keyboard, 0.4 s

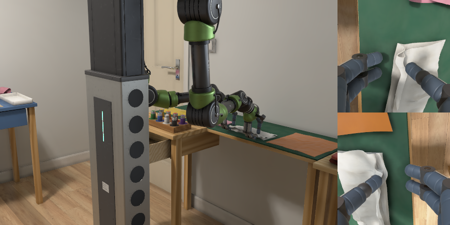R 417 525 1694, 27 94 22, -73 35 -58, 30, tips 0 -24 145, 12 23 147, -12 23 147. L 323 524 1844, 27 94 22, 70 -35 62, 31, tips 0 24 146, 12 -23 147, -12 -23 147. Base. Camera 1337, 0 24 97, 100 0 0

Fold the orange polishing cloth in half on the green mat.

R> a9 r3 s7 x1 L> a9 r2 s7
